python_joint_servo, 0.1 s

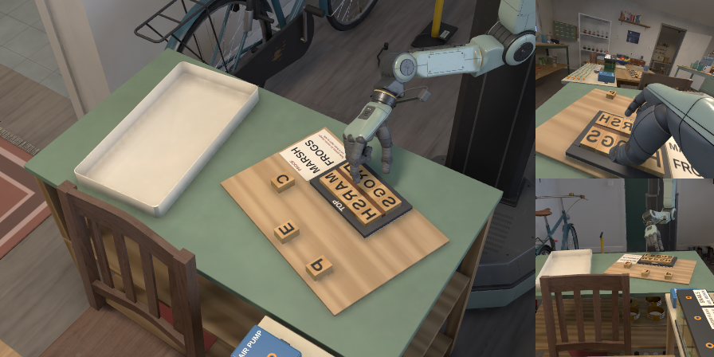R joints 39 -7 111 34 -57 -8, 542 -182 887, 41 29 -86, 84 -49 23, 47, tips 19 11 149, 19 102 150, 8 52 88, -13 48 78. Torso joints 696. Camera 1613 183 2130, -57 -35 -75, -46 88 -6
arm.servo_j([0.673, -0.118, 1.931, 0.596, -1.003, -0.143])
arm.gripper.move(0.047)
arm.move_thumb(0.019, 0.011, 0.149)
arm.move_index(0.019, 0.102, 0.150)
arm.move_middle(0.008, 0.052, 0.088)
arm.move_ring(-0.013, 0.048, 0.078)
torso.move(0.696)

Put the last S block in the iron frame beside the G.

arm.servo_j([0.740, -0.124, 1.977, 0.537, -0.992, -0.241])
arm.gripper.move(0.053)
arm.move_thumb(0.019, 0.007, 0.149)
arm.move_index(0.019, 0.105, 0.150)
arm.move_ring(-0.014, 0.048, 0.079)
